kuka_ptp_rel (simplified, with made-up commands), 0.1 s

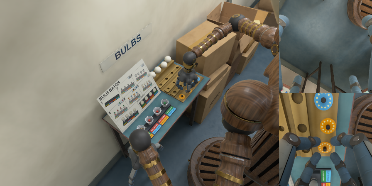R joints 44 74 -107 123 67 -84 -54, 514 -108 73, 0 1 -100, -72 69 0, 38, tips 0 -29 178, 29 0 178, 0 29 179, -29 0 179. L joints -66 -66 102 139 82 -116 111, 318 538 262, 0 0 -100, 0 -100 0, 195, tips 0 110 179, 110 0 179, 0 -110 179, -110 0 179. Torso joints 356. Base. Camera 52 723 1219, 48 -40 -78, -74 -66 -11

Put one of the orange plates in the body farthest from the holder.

R: PTP_REL {A1 0.97, A2 -0.11, A3 -0.70, A4 0.32, A5 -0.52, A6 0.34, A7 -0.43}
